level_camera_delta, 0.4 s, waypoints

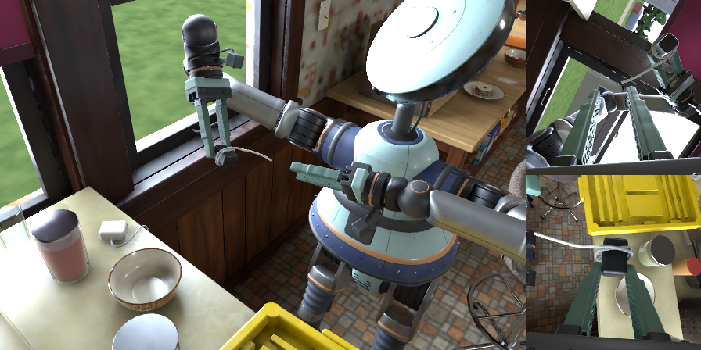R -72 483 696, 18 77 -61, -73 -31 -61, 29. L 89 530 694, -86 13 49, -36 -84 -41, 32. Camera 792, 2 61 79, 100 -3 0

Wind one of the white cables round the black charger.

R433578466491559508471 L519501438582476460500
